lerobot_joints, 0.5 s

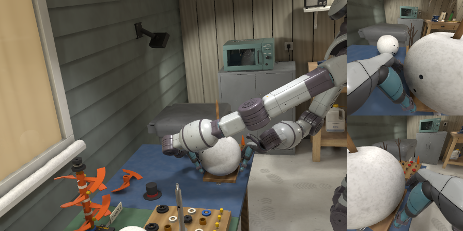R joints 40 -11 -72 85 -26 -113 143, 531 271 36, 51 20 -84, 33 -94 -3, 112, tips 22 -8 153, 30 124 155, 6 124 154. L joints 77 35 -80 32 129 -85 -67, 735 354 39, -49 -23 -84, -45 89 2, 112, tips 21 8 153, 30 -124 155, 6 -124 155. Torso joints 536. Base. Camera -27 1929 914, 47 -83 -32, -88 -46 -10
{"right_j1.pos": 40.1, "right_j2.pos": -10.5, "right_j3.pos": -72.0, "right_j4.pos": 85.2, "right_j5.pos": -26.0, "right_j6.pos": -113.2, "right_j7.pos": 142.9, "right_grip.pos": 94, "right_thumb_x.pos": 21.5, "right_thumb_y.pos": -8.2, "right_thumb_z.pos": 153.5, "right_index_x.pos": 29.7, "right_index_y.pos": 124.0, "right_index_z.pos": 154.7, "right_middle_x.pos": 5.8, "right_middle_y.pos": 124.4, "right_middle_z.pos": 154.4, "left_j1.pos": 77.3, "left_j2.pos": 34.8, "left_j3.pos": -79.9, "left_j4.pos": 32.0, "left_j5.pos": 128.6, "left_j6.pos": -84.7, "left_j7.pos": -66.6, "left_grip.pos": 94, "left_thumb_x.pos": 21.2, "left_thumb_y.pos": 8.2, "left_thumb_z.pos": 153.1, "left_index_x.pos": 29.6, "left_index_y.pos": -124.4, "left_index_z.pos": 154.7, "left_middle_x.pos": 5.9, "left_middle_y.pos": -124.0, "left_middle_z.pos": 154.6, "t1.pos": 536.3, "forward.pos": 0.0, "left.pos": 0.0, "turn_left.pos": 0.0}

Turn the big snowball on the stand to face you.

{"right_j1.pos": 42.6, "right_j2.pos": -10.5, "right_j3.pos": -73.3, "right_j4.pos": 84.0, "right_j5.pos": -22.8, "right_j6.pos": -113.4, "right_j7.pos": 144.7, "right_grip.pos": 85, "right_thumb_x.pos": 21.6, "right_thumb_y.pos": -3.1, "right_thumb_z.pos": 153.7, "right_index_x.pos": 29.6, "right_index_y.pos": 117.9, "right_index_z.pos": 154.9, "right_middle_x.pos": 5.8, "right_middle_y.pos": 118.4, "right_middle_z.pos": 154.3, "left_j1.pos": 76.7, "left_j2.pos": 36.6, "left_j3.pos": -79.9, "left_j4.pos": 35.7, "left_j5.pos": 128.7, "left_j6.pos": -83.3, "left_j7.pos": -65.2, "left_grip.pos": 87, "left_thumb_x.pos": 21.2, "left_thumb_y.pos": 3.2, "left_thumb_z.pos": 153.1, "left_index_x.pos": 29.6, "left_index_y.pos": -122.2, "left_index_z.pos": 154.9, "left_middle_x.pos": 5.9, "left_middle_y.pos": -120.6, "left_middle_z.pos": 154.5, "t1.pos": 536.5, "forward.pos": 0.1, "left.pos": -0.1, "turn_left.pos": 0.0}
